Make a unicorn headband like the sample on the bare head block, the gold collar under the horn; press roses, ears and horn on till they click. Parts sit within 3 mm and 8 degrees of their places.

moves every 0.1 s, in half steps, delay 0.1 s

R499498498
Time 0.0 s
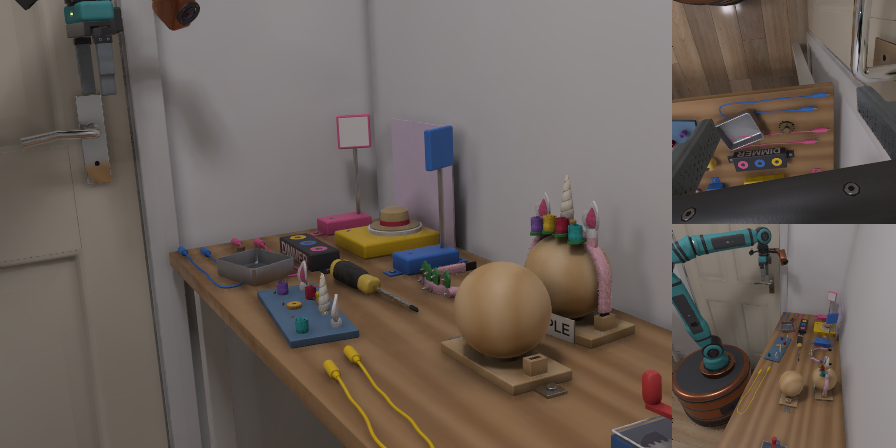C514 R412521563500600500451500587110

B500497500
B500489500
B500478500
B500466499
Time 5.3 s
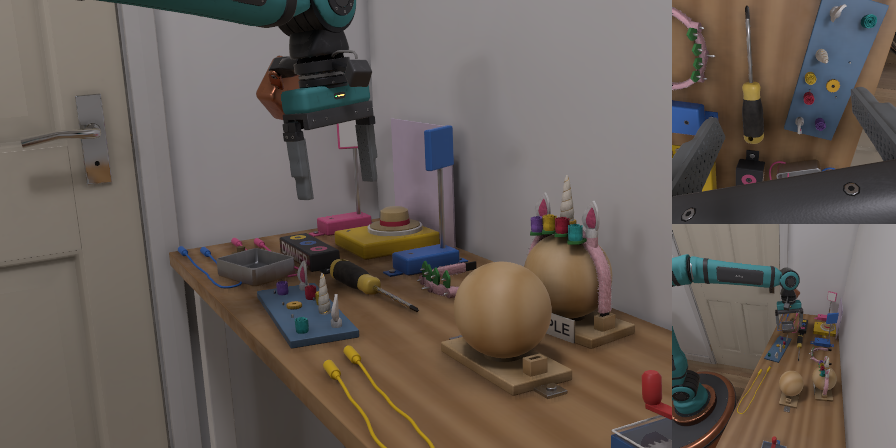C514 R501553506507600498429504429102

R539526512500456500500
R539526512500456500500
R537524512499456498500
R538524513499456498500
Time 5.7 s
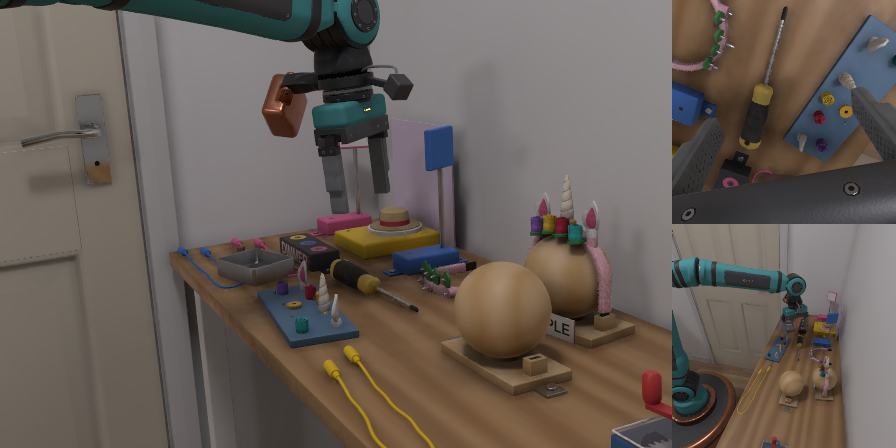C514 R508558509507600500452503412102

R538524513499456498500
R539526512497456499500
R538524511499458498500
R537524512499458498500
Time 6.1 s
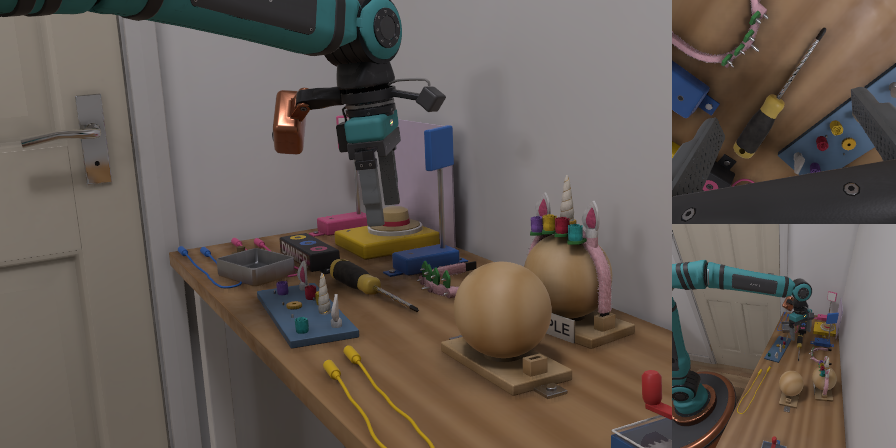C514 R515563512508600501479503402102

R538524513499456498500
R538524513497456499500
R538526513497456499500
R537524512499458498500
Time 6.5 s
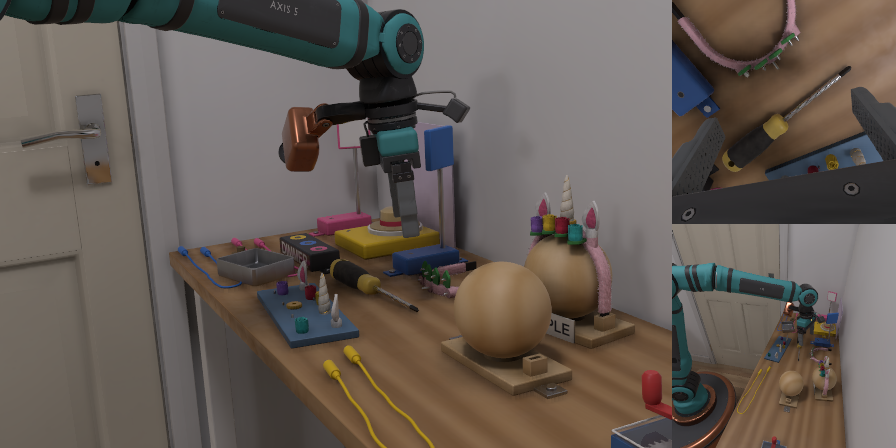C514 R522568515508600502506501400102

R537526512499458498500
R534528511499462498500
R523536506499472498500
R512540504
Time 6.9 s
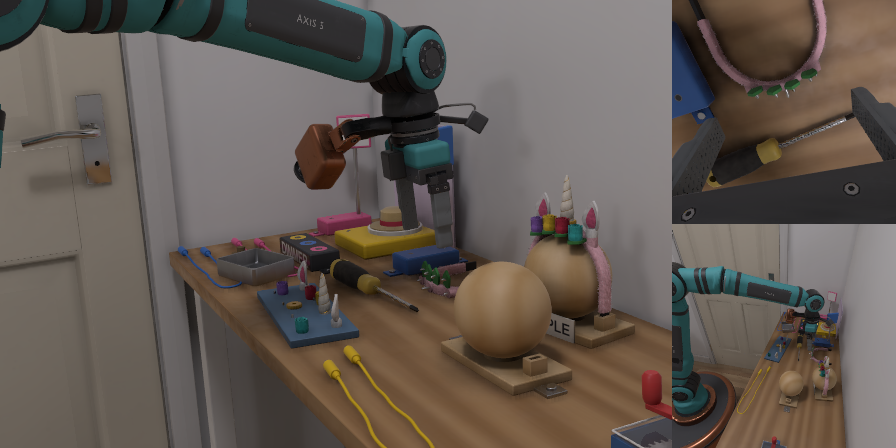C514 R529573517508600503533500405102

R503528501500496500500
hold
hold
hold
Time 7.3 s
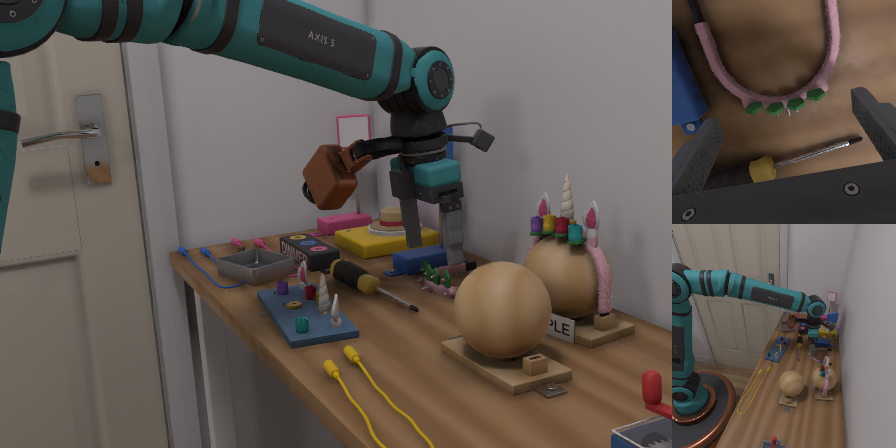C514 R531579518508600503539500408102

hold
hold
R498496497
R498494497
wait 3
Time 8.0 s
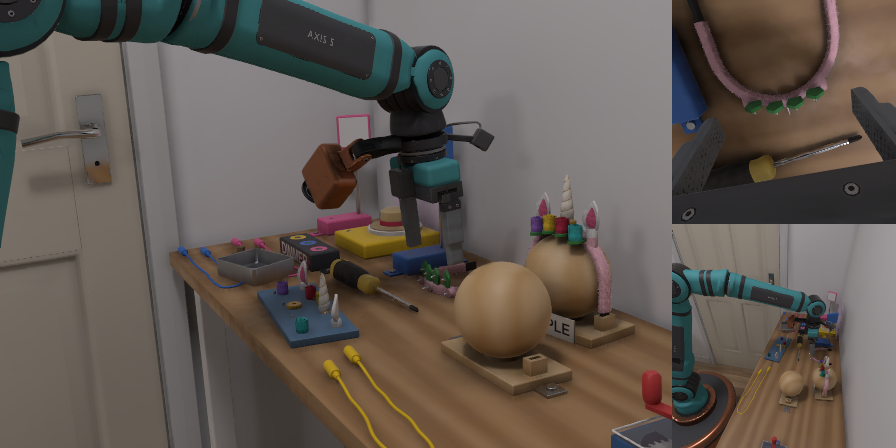C514 R530579518508600503538500408102

R498518497500498500500
R496538498
R496554498
R496554498
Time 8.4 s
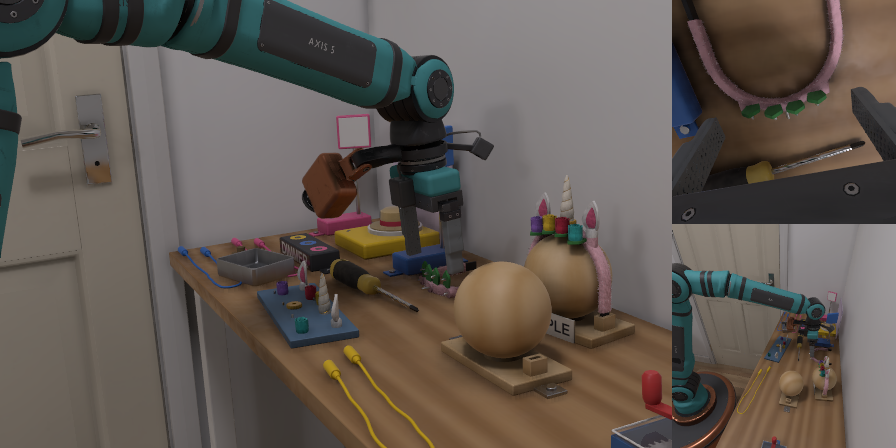C514 R530585518508600503539500408102

R499544498
R499532498
hold
hold
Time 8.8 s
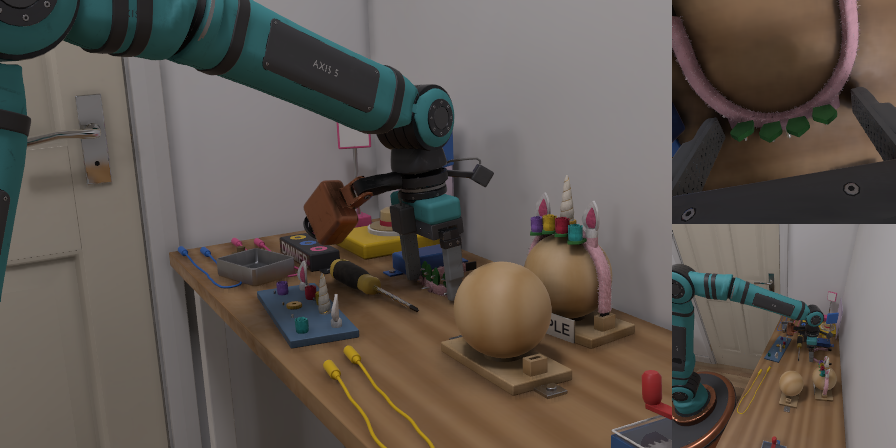C514 R530591518508600503539500408102

hold
R499498498502498499460
R499498498502498499460
R499498498500500500460
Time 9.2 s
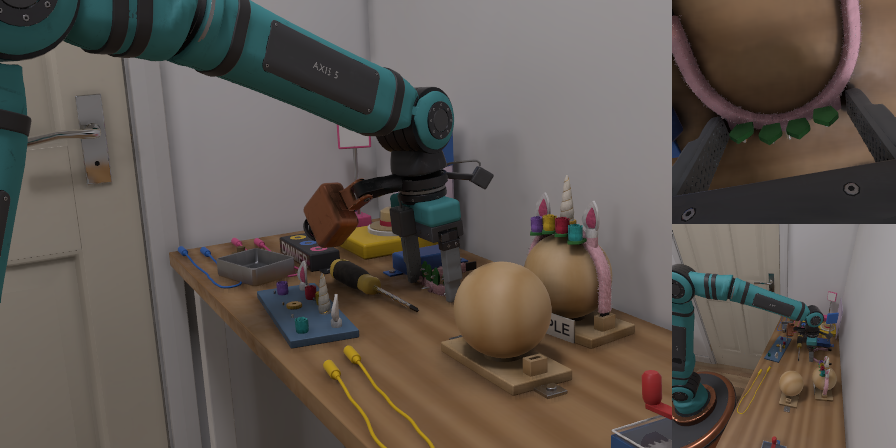C514 R530592518508600504540500408085

R499496498500500500490
R499498498500500500490
R499496498500500500490
hold
hold
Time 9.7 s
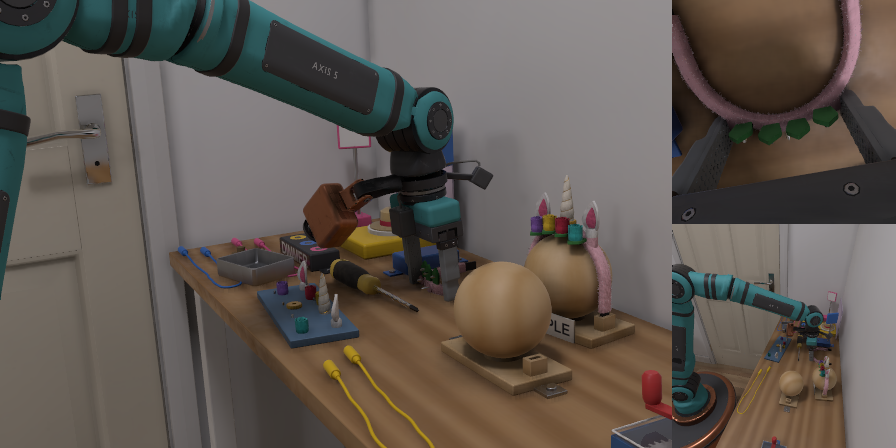C514 R530592518508600504540500408084

hold
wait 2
R498478497500502500500
R494458494503506501500
R479448490505516504500
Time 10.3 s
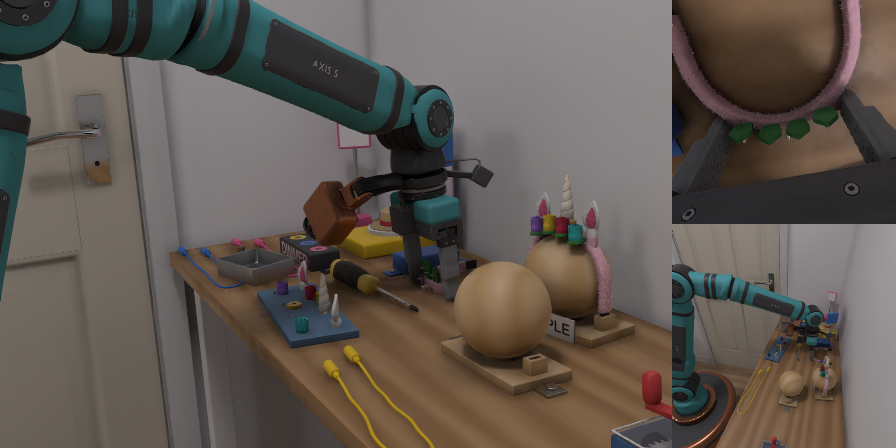C514 R530590518508600503539500408084

R464452485509526506500
R455456482510534508500
R451456480511538509500
R451458477512540511500
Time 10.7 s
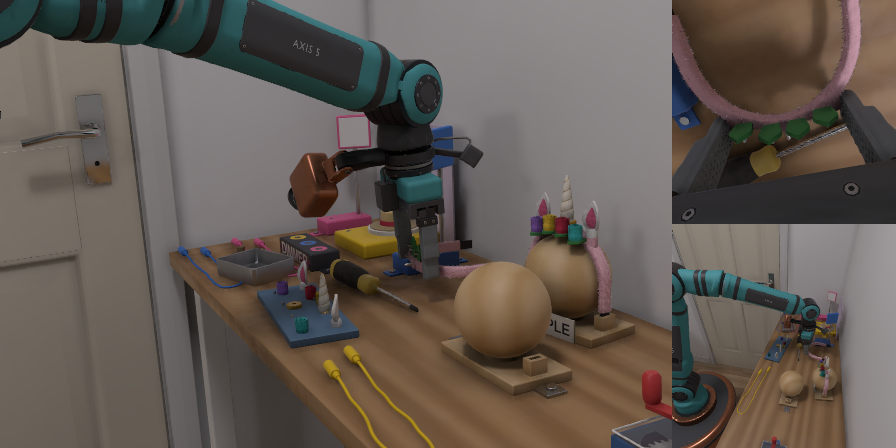C514 R524582515505600507523506403084

R452462474512542511500
R456468469512542511500
R457472464512540511500
R461476459512540511500
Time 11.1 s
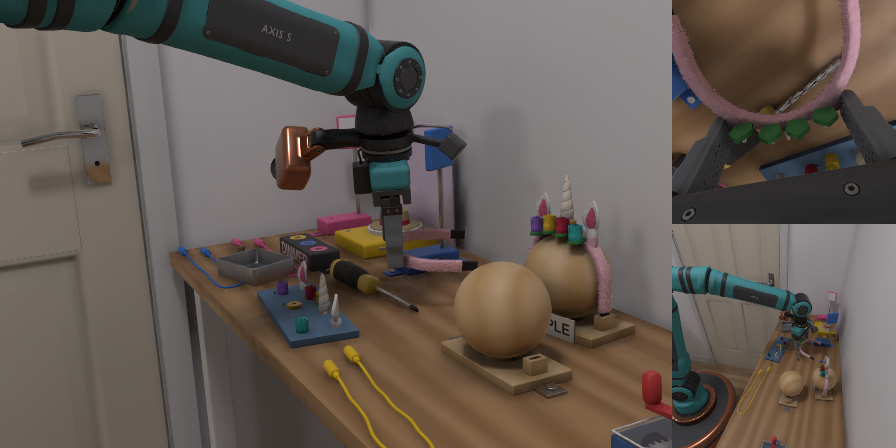C514 R515575511501599514496514401084

R461480456512540511500
R462482453511540509500
R463486450513540508500
R465488447513540508500
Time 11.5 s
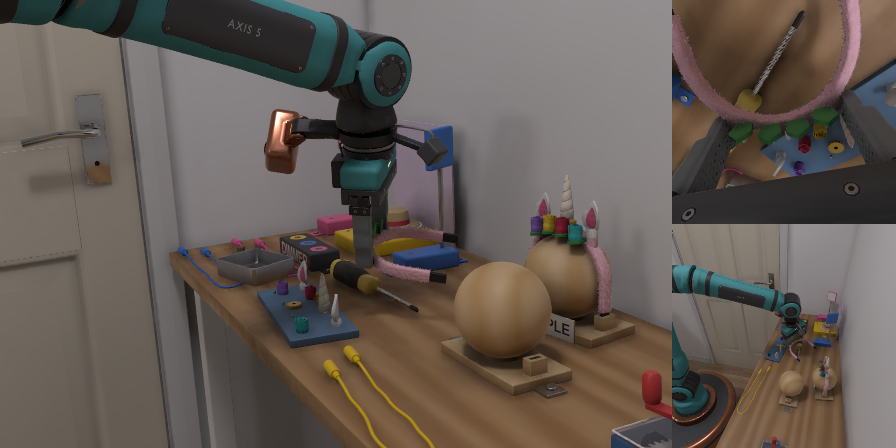C514 R508572503499598521470520407084

R466490445512540511500
R468492444512540511500
R470494443511540509500
R467494443511542509500
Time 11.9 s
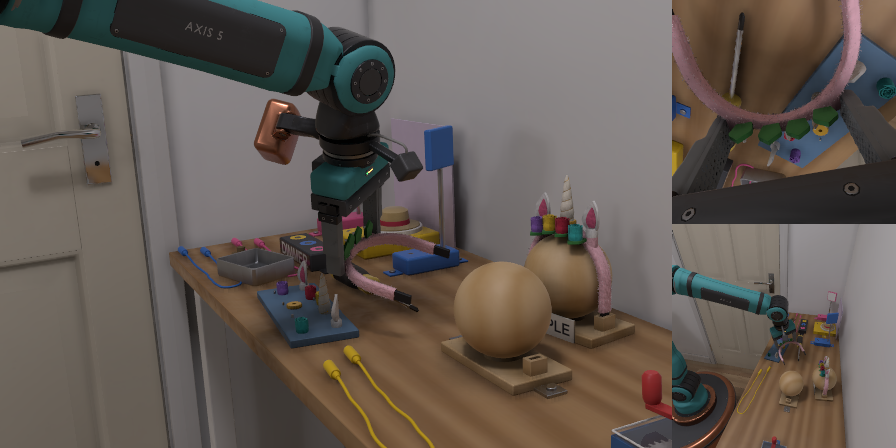C514 R503571493499596529446524419084

R469492442511542509500
R473494444511540509500
R477494443511540509500
R483494444511540509500
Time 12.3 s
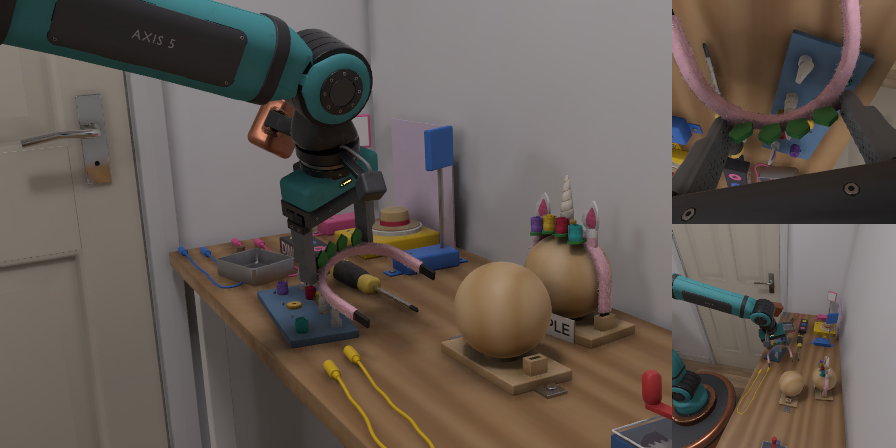C514 R498570483502593536425525438084

R487494444511542509500
R492494445511540509500
R496494447511540509500
R504494447511540509500
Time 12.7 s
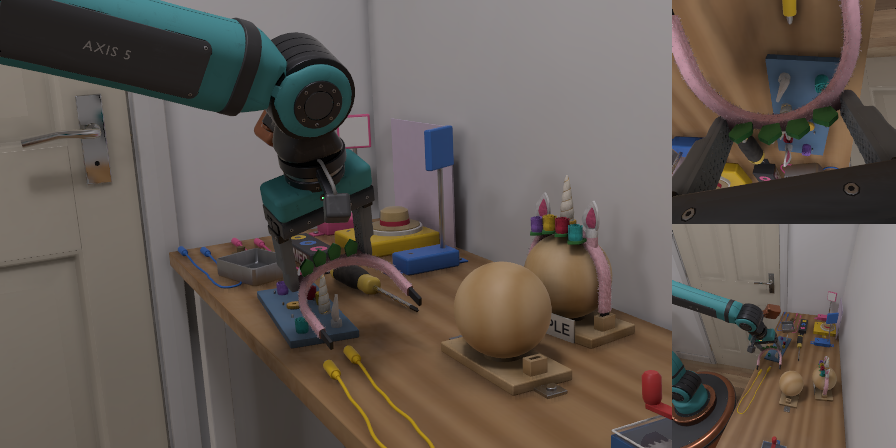C514 R496569472506590543409523465084

R509494448511542509500
R517494450511542509500
R523492451511540509500
R531494453511540509500
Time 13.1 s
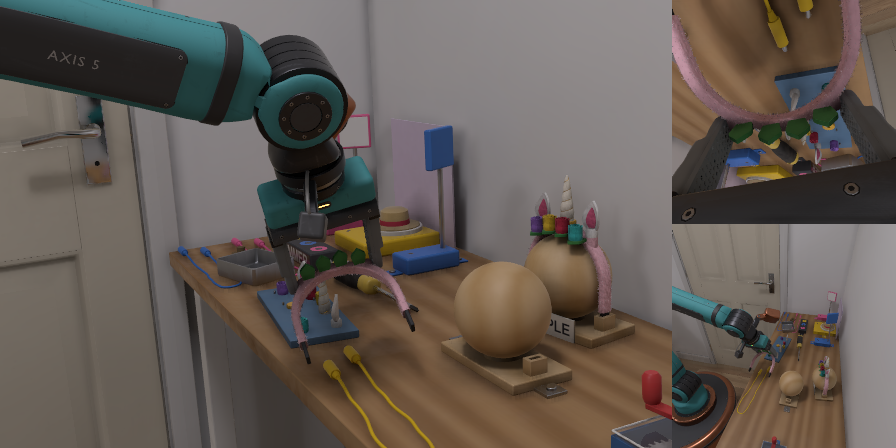C514 R498568464511588546403519488084

R537496454511540509500
R542496455511542509500
R548494456511542509500
R552494456510542508500
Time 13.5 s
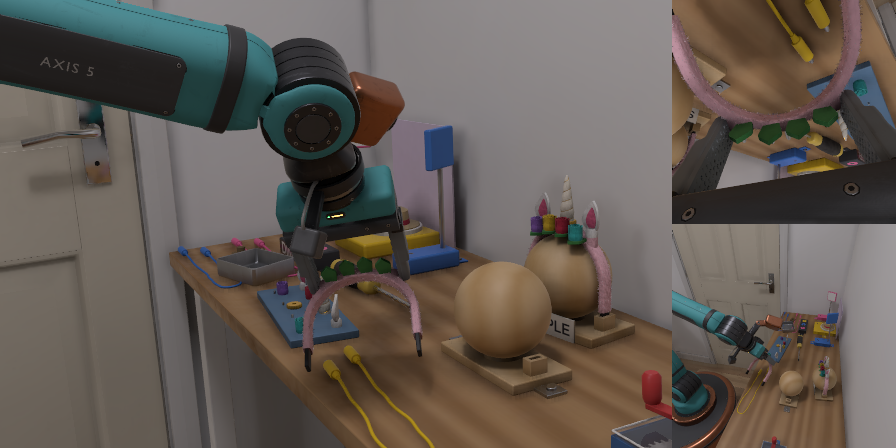C514 R505568455518585549402512515084

R552494456510540508500
R551494457510538508500
R547494462510536508500
R537494469509530506500
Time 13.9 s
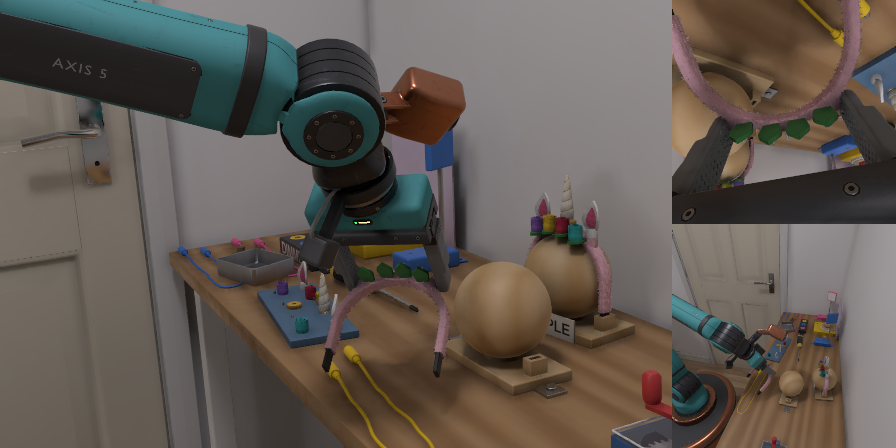C514 R515567448525583550408504539084

R526496478505522504500
R514496486503512501500
hold
hold
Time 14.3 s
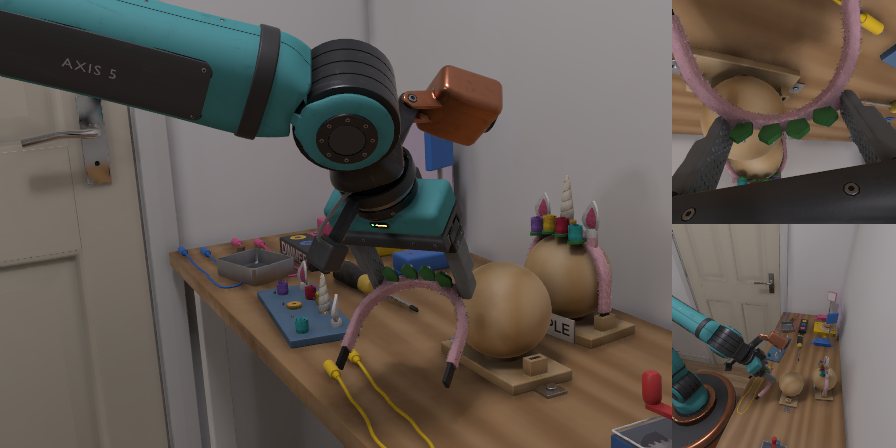C514 R520567444529582549414500551084

hold
hold
hold
R498498501
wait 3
R501496502499506496500
R506494501499514491500
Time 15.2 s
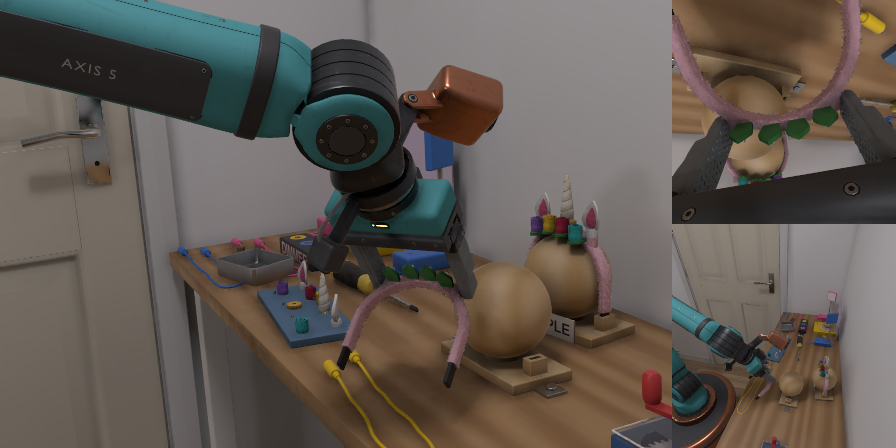C514 R520567444530582549414501551084

R513492501498524482500
R517490503499530477500
R519486504500532471500
R522484505503532469500
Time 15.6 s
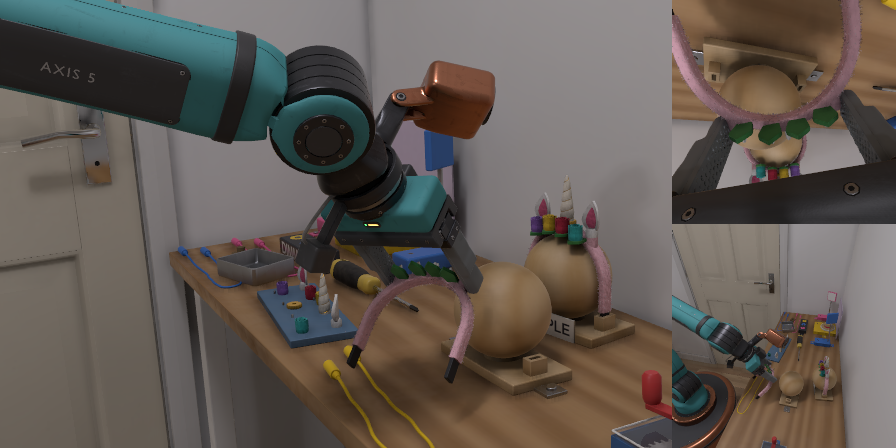C514 R523566445545579543423510563084

R522482505508532468500
R522482507511530466500
R520482506516528466500
R522482507518524466500
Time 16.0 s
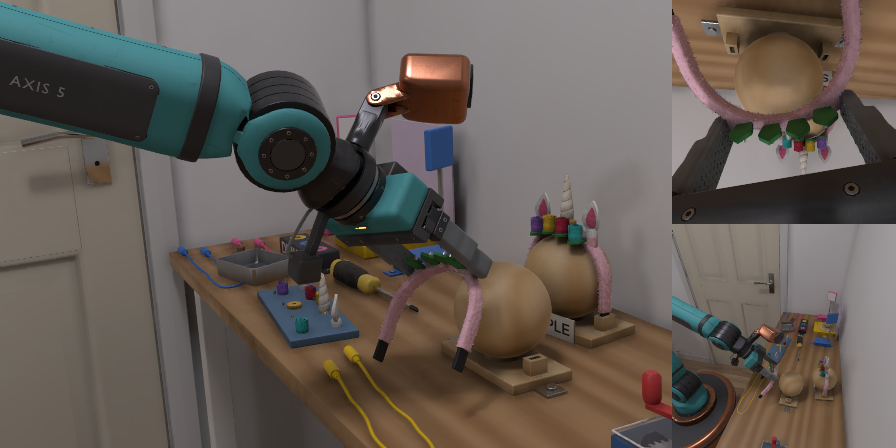C514 R527563446567565535440520578084

R520480506521520467500
R519480507522518468500
R515484505520514475500
R509488506517508482500
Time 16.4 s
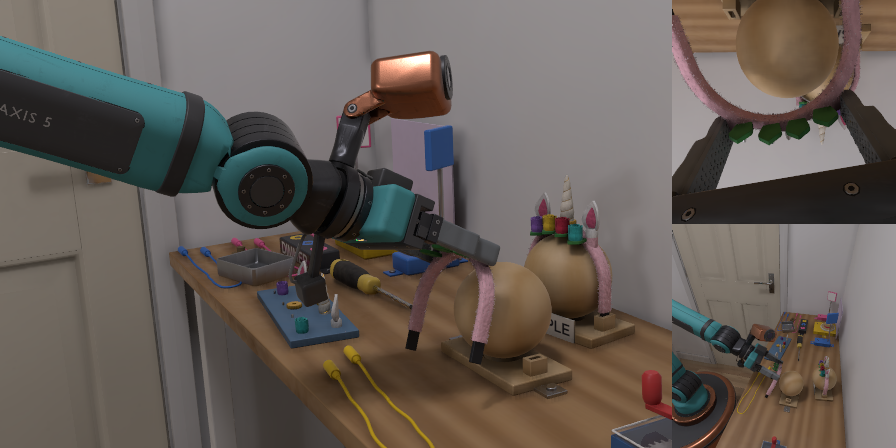C514 R531560447583545533455519587084

R506490506513504487500
R505490504511502488500
R504492502511502488500
R507490503516502487500
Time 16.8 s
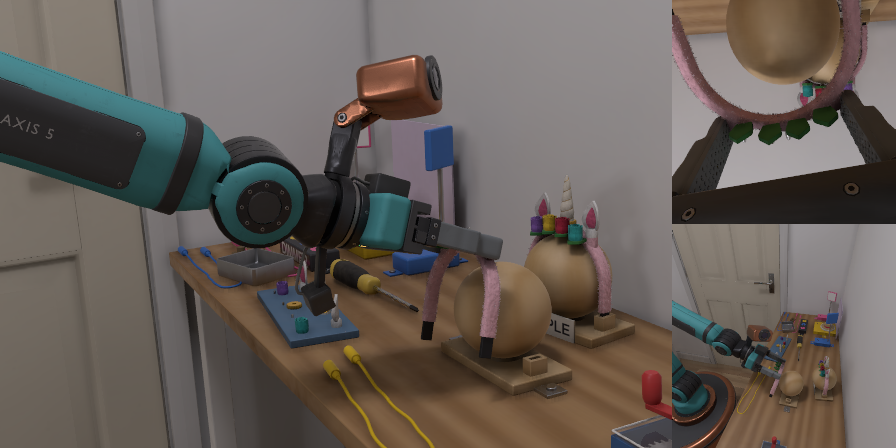C514 R532558448588535533460516590084

R511486505523502480500
R515484509530500476500
R523486513531498475500
R530494516527498480500
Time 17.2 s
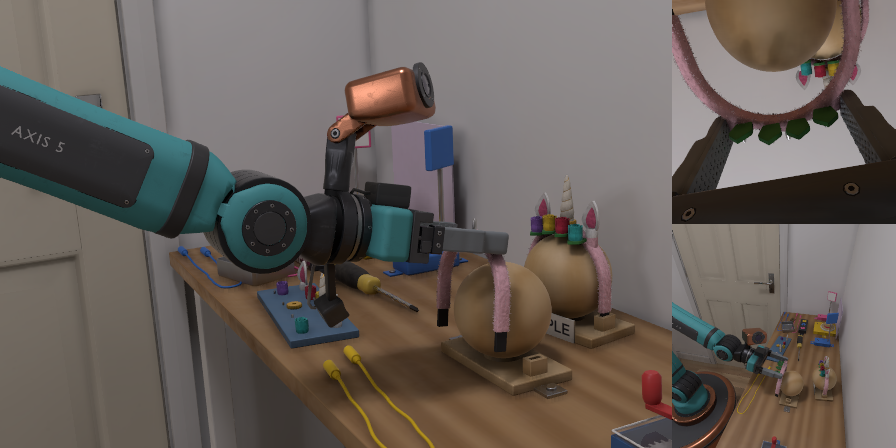C514 R535556449591519536462507592084

R537504516518498488500
R533512514
R523508509
R508502504
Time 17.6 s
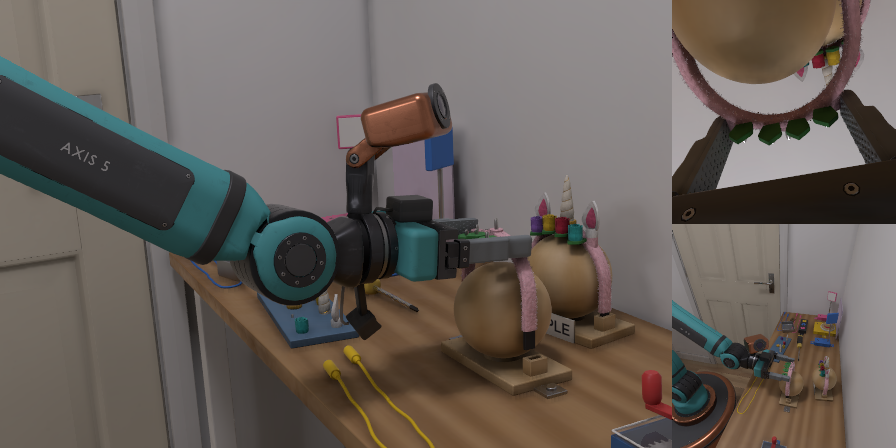C514 R541557452592509539461500592084

hold
hold
hold
R496500498
R496504498500502500500
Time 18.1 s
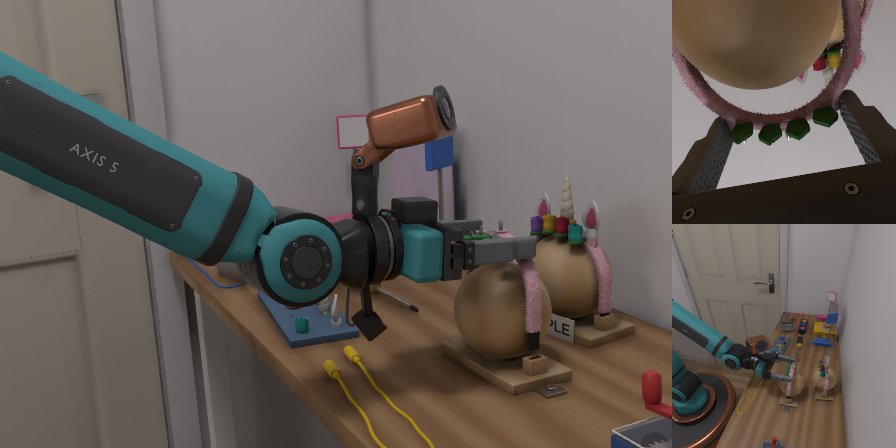C514 R542558453592509539461500592084

R496506498
R499506498
R499506498
R499506498
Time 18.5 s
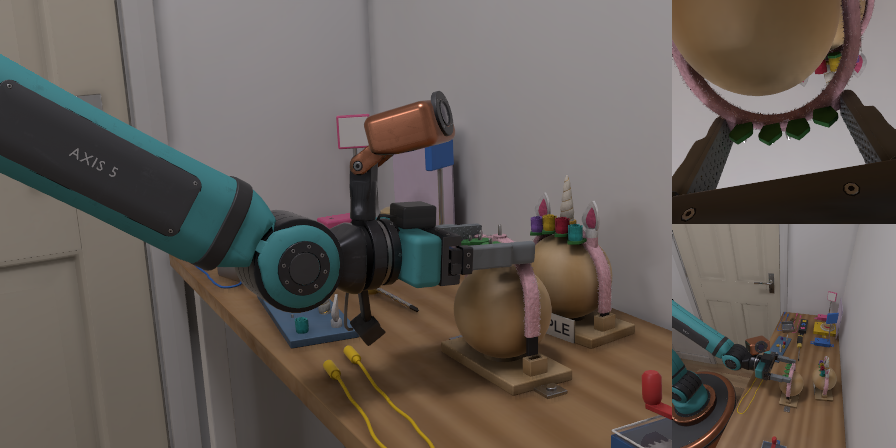C514 R541559452592509538462500592084

R497506499
R497506499
hold
R499506498
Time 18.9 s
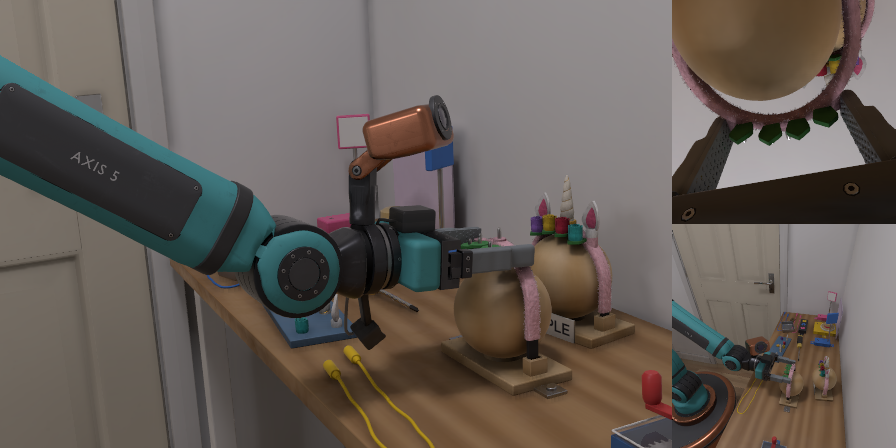C514 R541560452592508538462501592084

R499506498501500502500
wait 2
R499500498
R501494497
R502490499
hold
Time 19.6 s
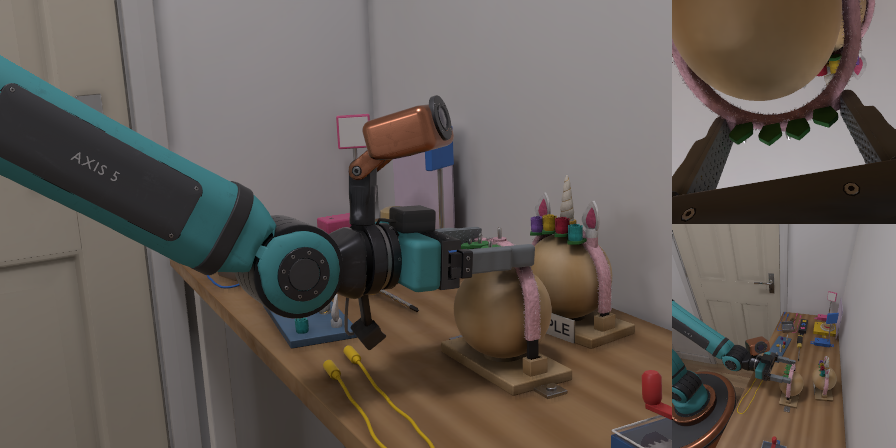C514 R541560452592508538462501592084

hold
R500500500
R499504498
R499506498
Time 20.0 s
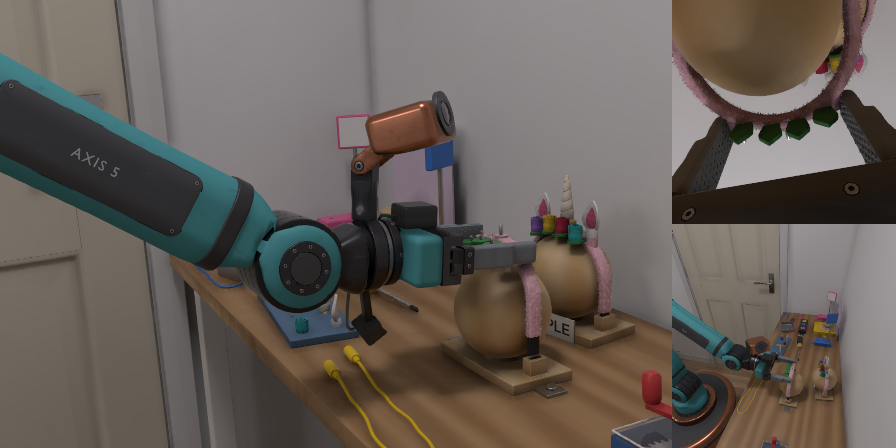C514 R542559452592509538462500592084

R497506499
R497506499
hold
hold
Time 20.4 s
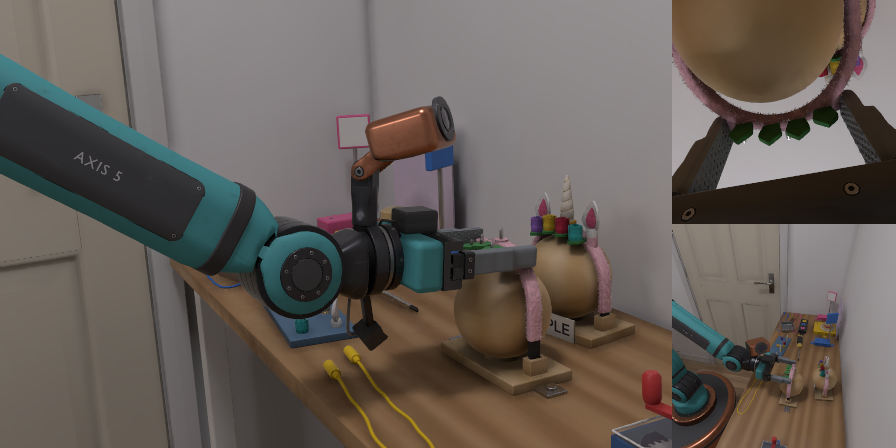C514 R542560452592508539461501592084

hold
hold
hold
R497502499499502503500
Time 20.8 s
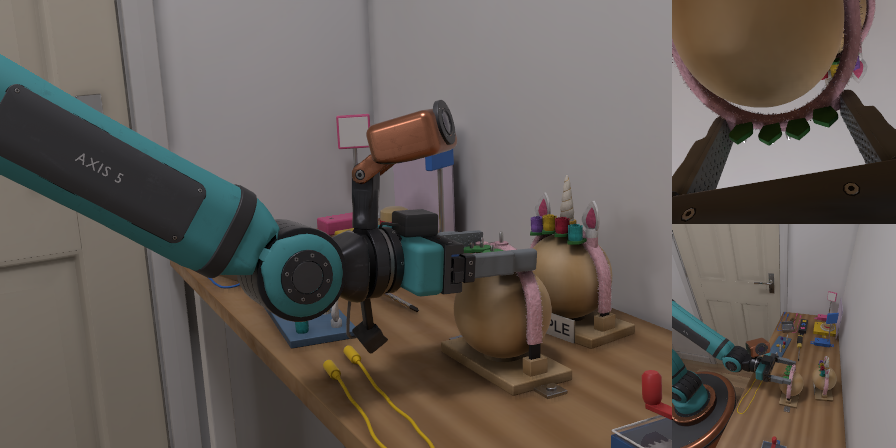C514 R542561452592508539461500592084

R497508499498502504500
R497512499
R499512498
R499510498
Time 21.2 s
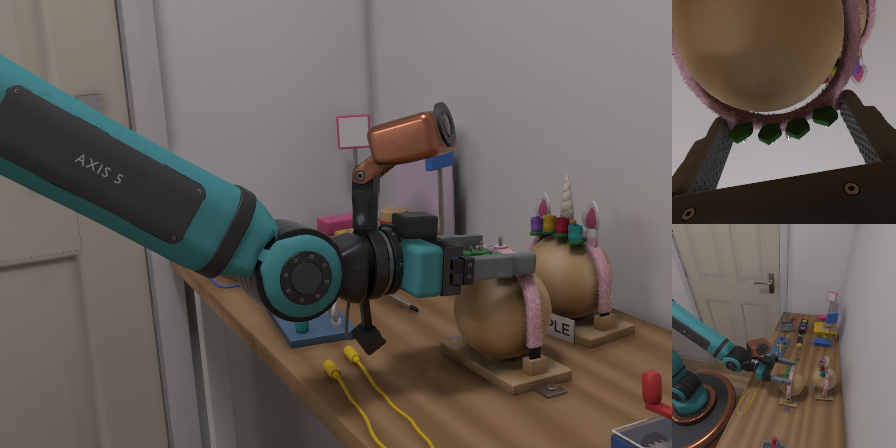C514 R541562452592510538462501592084

R499506498
hold
hold
R499500498500500500514
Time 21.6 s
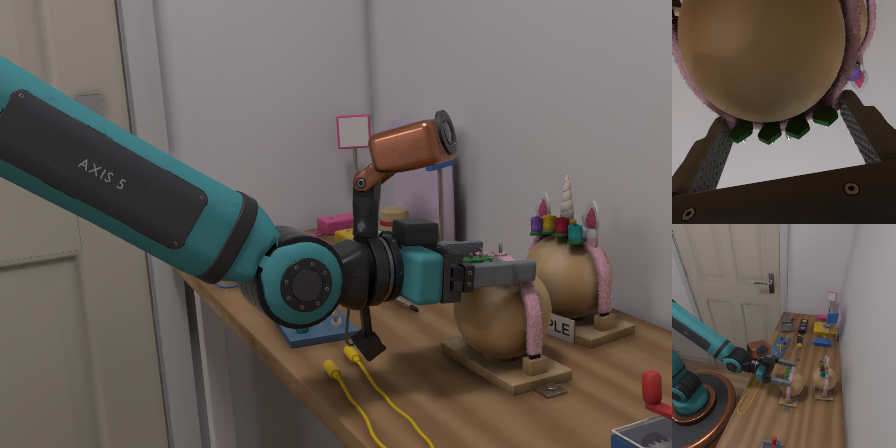C514 R542563452592510538462501592084

hold
hold
hold
hold
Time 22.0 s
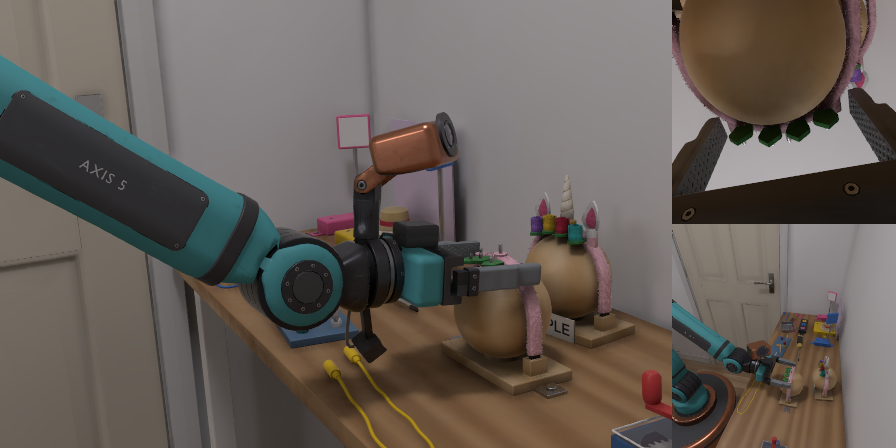C514 R542564452592510538462500592098

hold
hold
hold
R487488494
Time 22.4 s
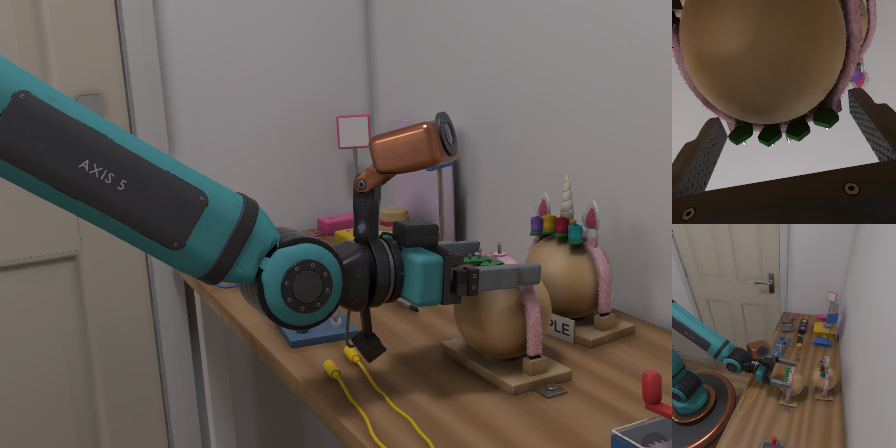C514 R542564452592510538462501592098

R473480489
R458468484
R453466483
R457468483
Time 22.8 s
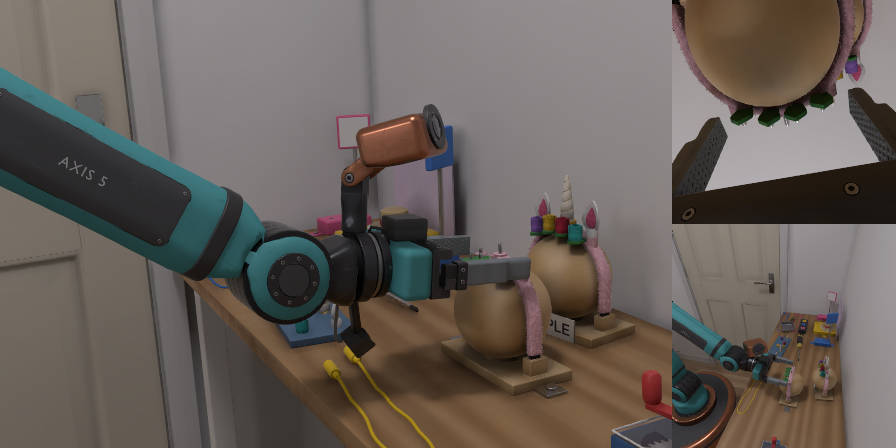C514 R538561451592510538462501592098

R467474486
R480486492
hold
hold
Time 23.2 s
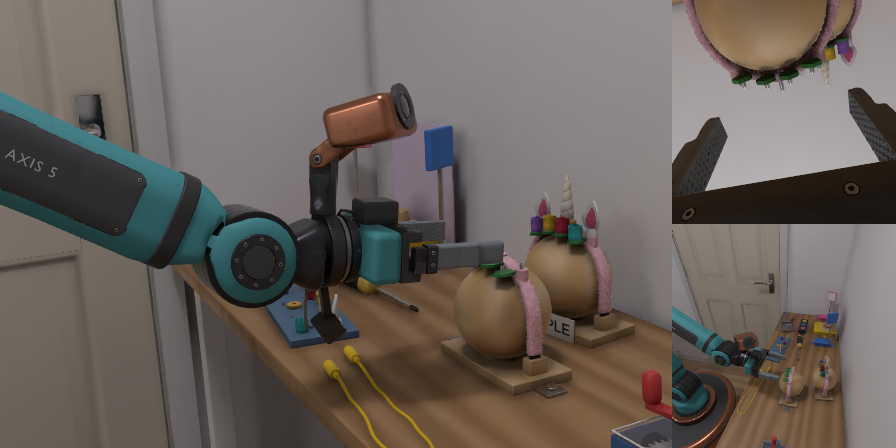C514 R532556448592510538462500592098

hold
hold
R485502510500496507460
R471510522500492514460
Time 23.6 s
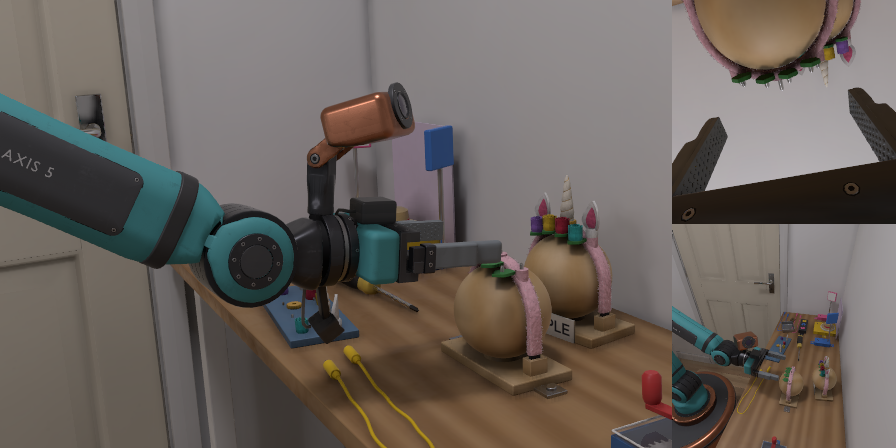C514 R531557448592510538462500592094

R449520539499490524460
R434528549498488533462
R423532558495486537500
R420534560492488539500
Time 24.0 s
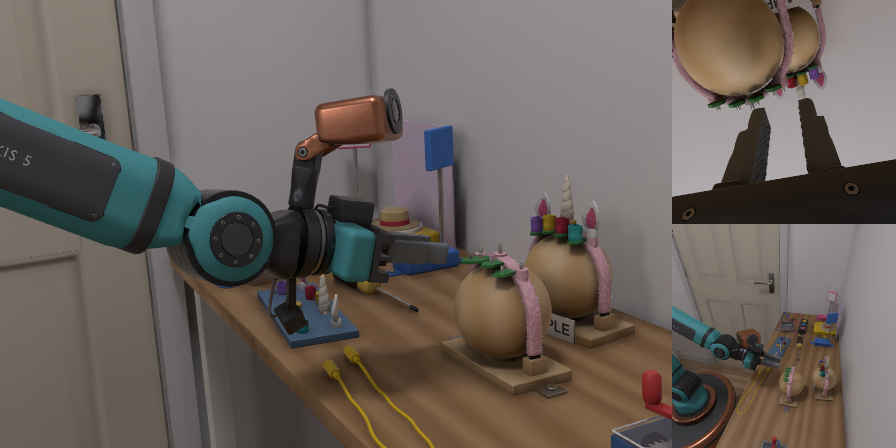C514 R522561455586525544456495590024

R417536560488490539500
R414536562485492539500
R409536565481494537500
R405538570477498534500
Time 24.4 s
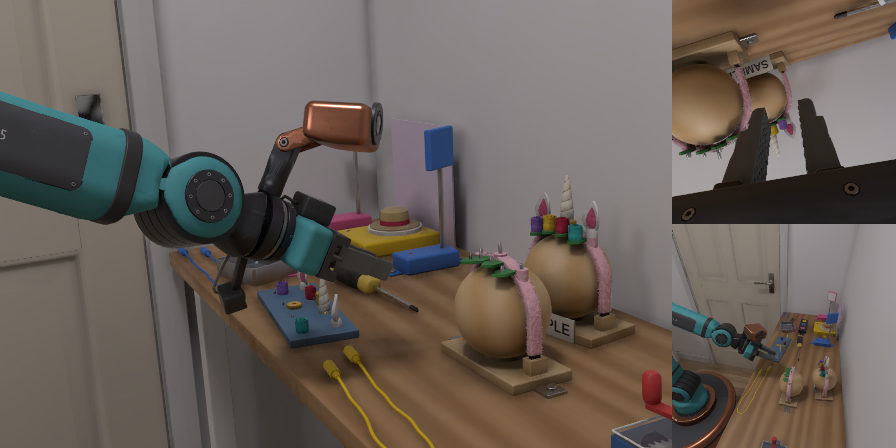C514 R508567466575548546453490588024

R405540570474502529500
R409538565472504526500
R428538550476502518500
R455536530485502510500
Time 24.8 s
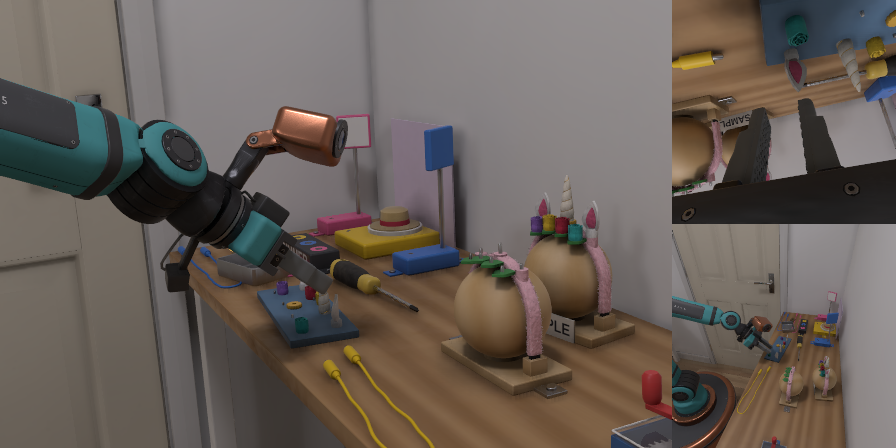C514 R491575477565567535455497589024

R478528514493500504500
hold
hold
hold
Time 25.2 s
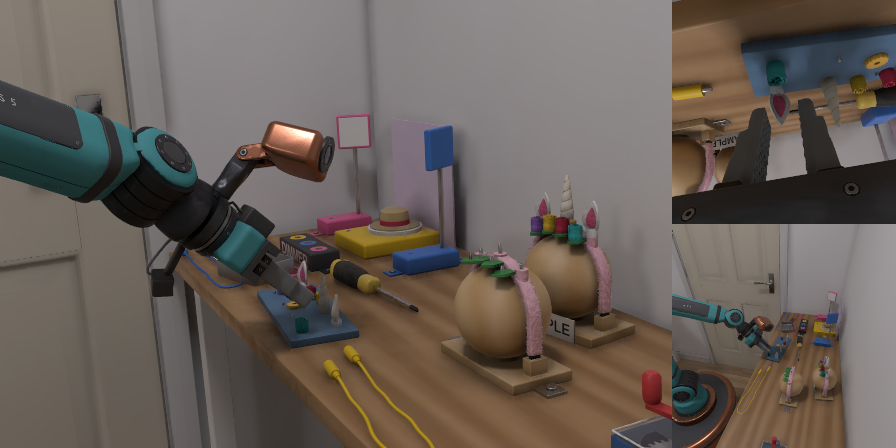C514 R487579480563571531456500590024

R499508498
R499518498
R497524499
R497524499
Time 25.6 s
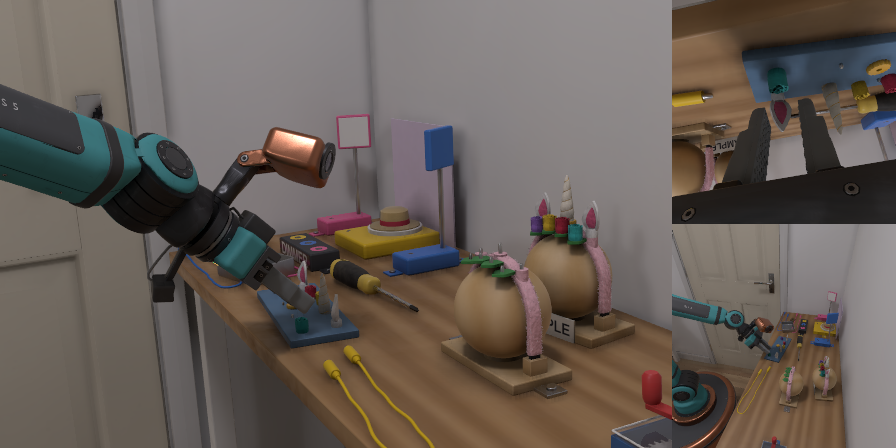C514 R487582480563571531456500590024

R497522499
R499520498
R499514498
R499508498
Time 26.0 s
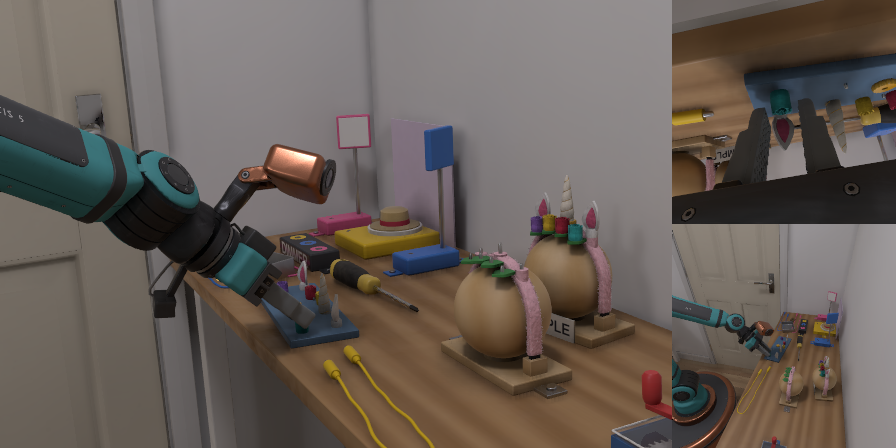C514 R487586480563571531456500590024

hold
hold
hold
R498498501500500500476
hold
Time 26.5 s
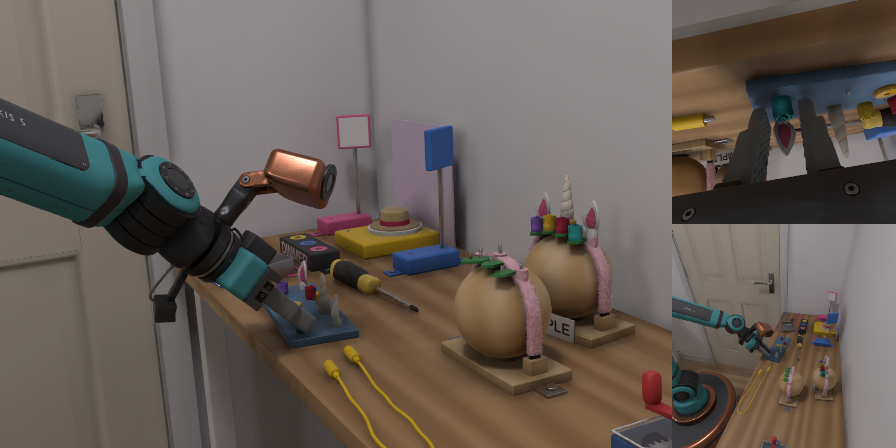C514 R487587480563571531456500590024

hold
R499498498
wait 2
R497478499500498500500
R501456497500494500500
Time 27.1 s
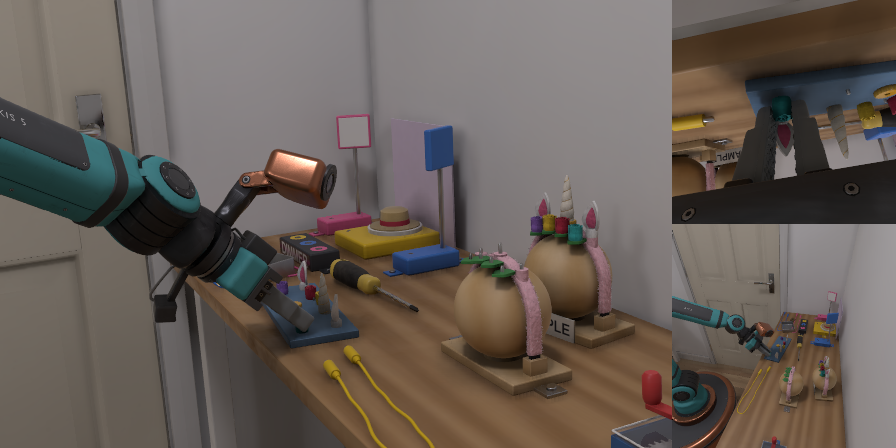C514 R487587480563571531456500590014

R514438488500488500500
R531432477500482500500
R547438469500478500500
R556450461499478498500
